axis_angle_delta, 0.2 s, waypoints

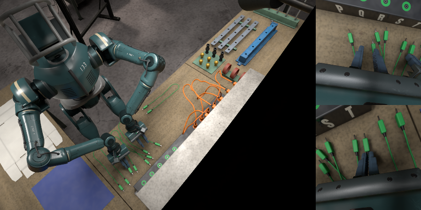R 497 -68 24, 51 -3 -86, -7 -100 0, 5. L 482 80 73, 50 2 -87, 4 -100 0, 23. Base. Camera 878 -32 1134, -43 26 -86, 65 76 -9

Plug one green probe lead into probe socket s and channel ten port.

right position: 0.0 -0.6 -0.6; rotation: 0.00 0.00 -1.00 2.5; gripper: 1.4
left position: 0.0 0.0 0.0; rotation: -0.89 0.41 -0.17 0.2
base: 0.0 0.0 0.0
